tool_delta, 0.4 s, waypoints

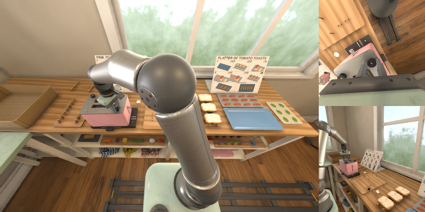R -242 470 371, 0 100 0, -40 0 -92, 25. Base. Camera 1481, 0 77 64, 100 0 0

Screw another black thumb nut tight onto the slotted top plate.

R500500499500500494490 B500500500
